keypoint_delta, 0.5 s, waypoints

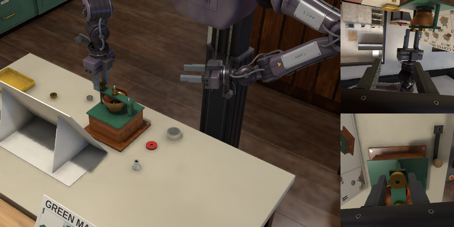R -209 1024 1404, 0 100 0, 53 0 85, 35. L 82 972 1407, -97 12 21, -21 0 -98, 53. Base. Camera 1200, 2 63 77, 100 -3 0

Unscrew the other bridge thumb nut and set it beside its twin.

R501501500474500554525500448 L500499500501502499501501499 B500500500
